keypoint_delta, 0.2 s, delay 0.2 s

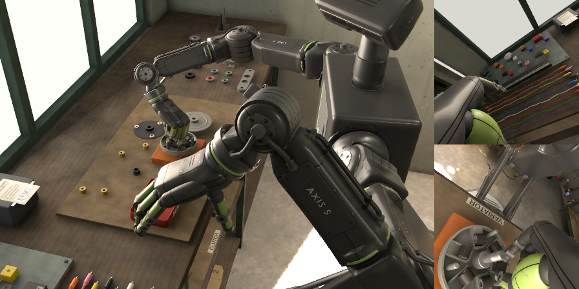R -116 890 1223, -10 99 -11, 89 4 -45, 3, tips 16 34 124, 16 59 126, 7 44 66, -10 41 58, -22 41 53. L -38 519 519, 0 100 0, 99 0 -12, 96, tips 15 12 123, 21 -106 124, 4 -106 125, -13 -107 122, -28 -104 102. Base. Camera 976, 1 59 81, 100 -1 0

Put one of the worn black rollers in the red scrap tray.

R497476478507500508497500508t500506499i501493498m500500499r499501499l500501499 L500500500 B500500500
